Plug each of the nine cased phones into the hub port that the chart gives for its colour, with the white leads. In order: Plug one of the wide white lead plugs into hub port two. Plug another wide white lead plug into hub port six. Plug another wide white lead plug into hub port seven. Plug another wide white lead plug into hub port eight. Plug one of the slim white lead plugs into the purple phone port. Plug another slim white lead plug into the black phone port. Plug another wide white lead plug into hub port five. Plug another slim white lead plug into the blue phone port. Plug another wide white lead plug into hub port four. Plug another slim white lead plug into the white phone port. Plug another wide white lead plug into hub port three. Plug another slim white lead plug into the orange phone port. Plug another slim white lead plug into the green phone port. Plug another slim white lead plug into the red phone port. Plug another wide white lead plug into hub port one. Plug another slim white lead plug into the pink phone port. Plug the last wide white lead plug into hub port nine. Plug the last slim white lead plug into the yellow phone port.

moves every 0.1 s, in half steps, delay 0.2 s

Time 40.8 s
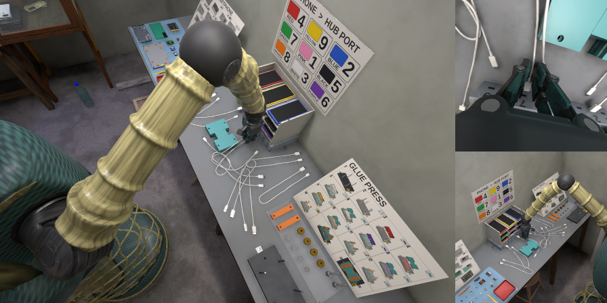C561 R546728396508600504456500590015e497572341

hold
R502500504
R506500504
R507498506
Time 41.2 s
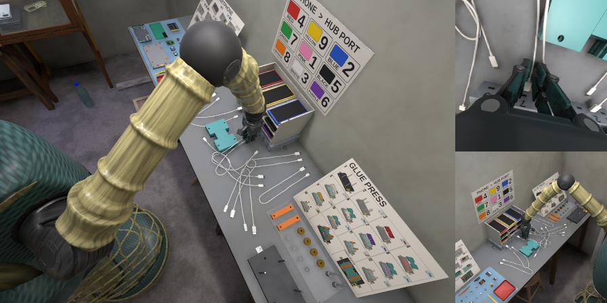C561 R546728396508600504456500590015e497572341

R506498504
R506498504
R508498503
R509498505
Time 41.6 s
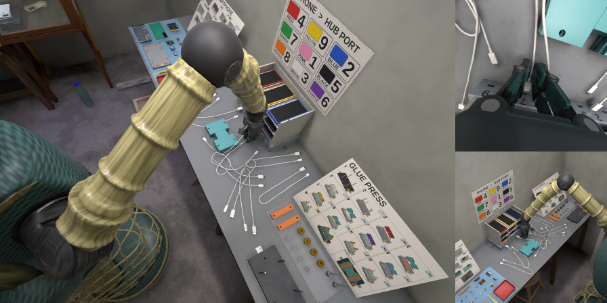C561 R547728397508600504456500590015e498573341

R508500503
R510500507501500497500
R514500507
R517500508
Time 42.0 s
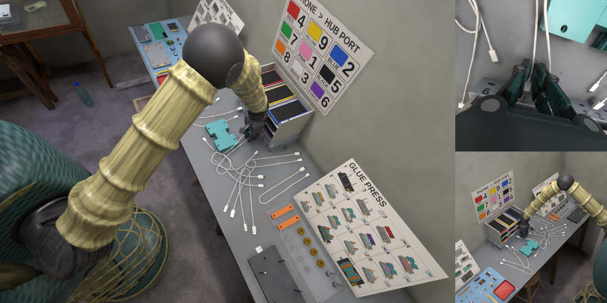C561 R548728398507600504456500590015e499574341

R517498510
R517498510
hold
hold
